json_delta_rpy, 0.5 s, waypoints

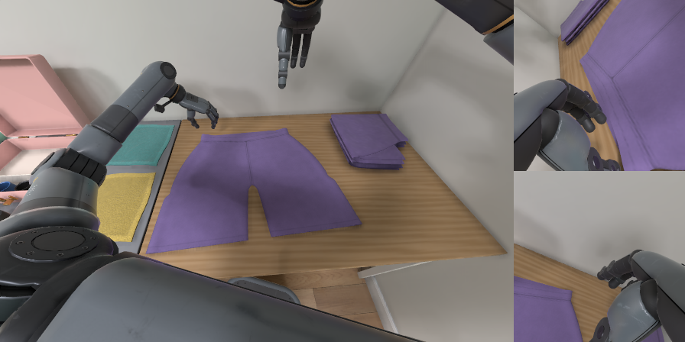R 572 57 341, 0 0 -100, 100 0 0, 96, tips 17 -13 122, 29 106 123, 6 107 125, -18 107 121. L 638 367 80, 14 5 -99, -37 93 -1, 47, tips 17 -15 124, 26 -79 125, 6 -79 124, -16 -80 121. Base. Head 14 52. Camera 123 18 519, 60 15 -79, 24 -97 0

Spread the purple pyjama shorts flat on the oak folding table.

{"right": {"position": {"x": 0.3, "y": -1.1, "z": 0.1}}, "left": {"position": {"x": 5.3, "y": -3.8, "z": -17.3}, "rotation": {"roll": -0.2, "pitch": 0.1, "yaw": 0.8}, "grip": 0.51, "thumb": {"thumb_x": 0.2, "thumb_y": 0.0, "thumb_z": -0.2}, "index": {"index_x": 0.1, "index_y": -0.2, "index_z": 0.2}, "middle": {"middle_x": 0.0, "middle_y": 0.0, "middle_z": 0.7}, "ring": {"ring_x": -0.5, "ring_y": -0.4, "ring_z": 0.0}}, "head": {"pan": 0.1, "tilt": 0.0}}
